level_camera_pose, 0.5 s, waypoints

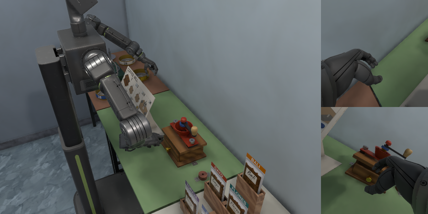R -73 949 1040, 24 90 38, 87 -37 34, 50, tips 13 8 105, 20 70 105, 5 71 106, -8 34 56, -18 33 50. L -99 835 1570, 5 97 -26, -98 0 -17, 30, tips 12 -18 104, 19 -60 105, 6 -61 105, -8 -34 56, -18 -32 50. Base. Camera 1058, -3 57 82, 100 5 0
R482737510524590538587463534050t500500500i500500500m500500500r500500500l500500500 L475709642505597474402500483030t500500500i500500500m500500500r500500500l500500500 B500500500

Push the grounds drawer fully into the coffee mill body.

done
